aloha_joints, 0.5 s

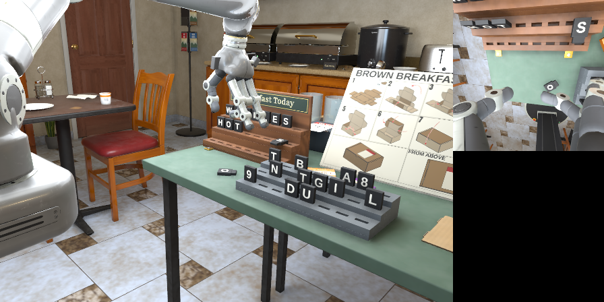R joints -46 56 -74 85 30 103 33, 666 79 148, 0 17 -99, -12 -98 -17, 50, tips 0 -41 166, 30 119 162, 0 32 160, -30 125 157. Torso joints 653. Base. Camera -73 -571 340, 72 63 -29, 66 -75 1
[-0.798, 0.975, -1.294, 1.483, 0.527, 1.792, 0.570, 0.33, 0.000, -0.041, 0.166, 0.030, 0.119, 0.162, 0.000, 0.032, 0.160, -0.030, 0.125, 0.157, 0.653, 0.000, 0.000, 0.000]

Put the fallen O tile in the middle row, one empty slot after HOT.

[-0.758, 0.914, -1.189, 1.472, 0.406, 1.747, 0.290, 0.29, 0.000, -0.034, 0.158, 0.030, 0.125, 0.157, 0.000, 0.032, 0.159, -0.030, 0.125, 0.156, 0.653, 0.000, 0.000, 0.000]
